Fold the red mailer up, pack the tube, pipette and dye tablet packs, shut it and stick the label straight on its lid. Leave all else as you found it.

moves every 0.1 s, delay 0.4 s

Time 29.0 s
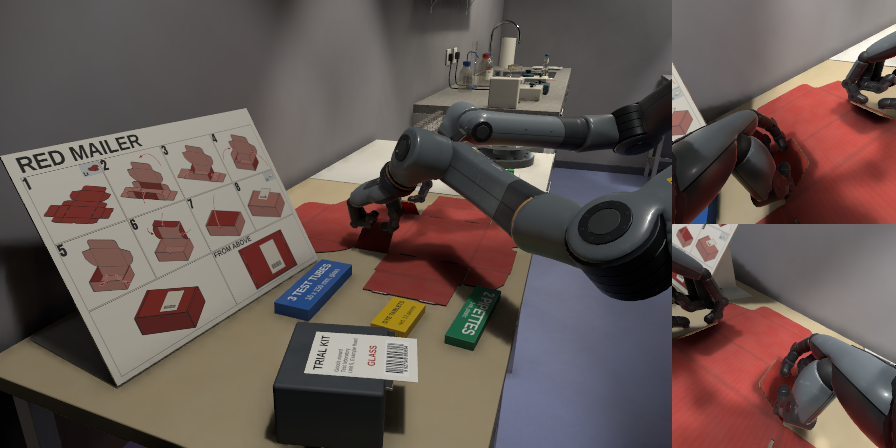C521 R536594521487595470404496529005t518532608i525563610m506544575r487540566e656553521 L520593484514595529585504447007t517469607i526434612m506457574r487460566e575555376

R503483508503500499500i500498499 L496482492497500501500i500503498e491492492
R507473515507501497500i500498498 L494473484493499503500
R511472521511502494500i500497498 L491472477488498505500
R516472526511504494500 L491472470488496505500i500501499
R524468527508506496500 L496468465491494503500
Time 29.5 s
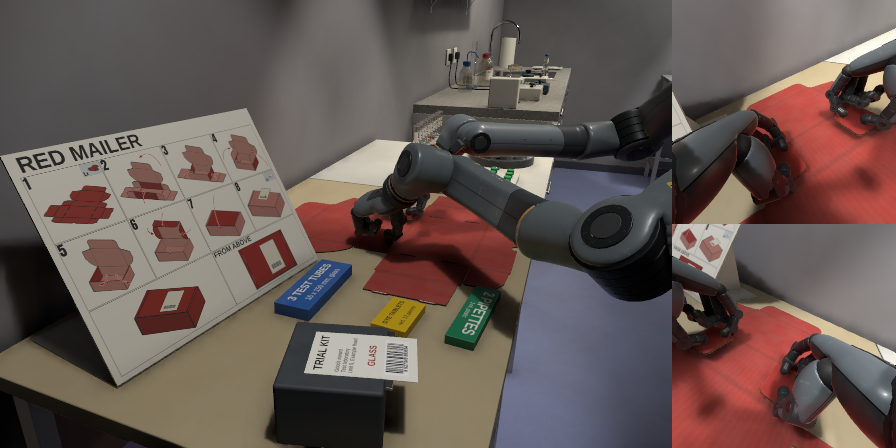C521 R536596518487594470404496529006t518532608i526565611m506544575r487540566e656554521 L521595486514594530585504447006t517469607i525437611m506457574r487460566e575554376

R536474520505508496500 L509474461494493501500
R548487509504509496500 L525487459494491501500
R555501499504510496500 L536501459494490501500
R556508495505510497500 L541508461494490501500e517512471
R555511493505510496500 L543511463493489501500e518511473
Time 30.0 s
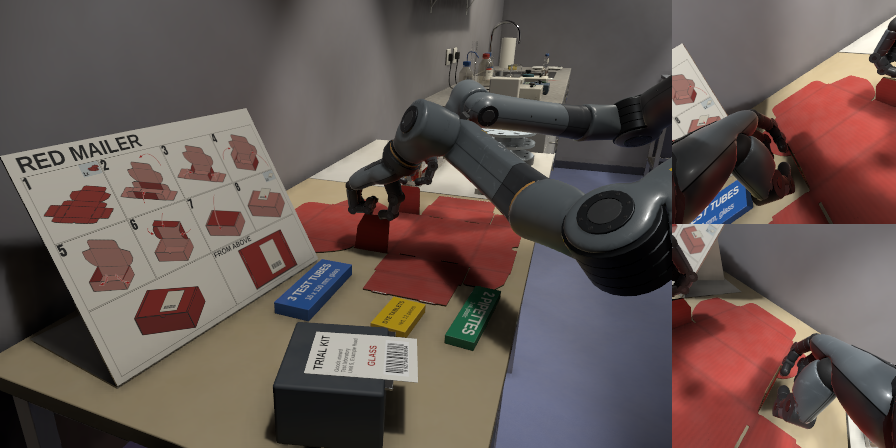C521 R545580531492599486407498536004t518532608i525562609m506544575r487540566e663547528 L518579471506599515588502453004t517469607i525439609m506457574r487460566e571550367

R555512492504511496500 L542512463493489501500e519511476
R554515492504510496500 L542515464494491500500e521511476
R553519491503508497500 L542519465495492500500e524509474
R545524491502505498500 L537524471496495500500e523507476
R532529491 L527529481
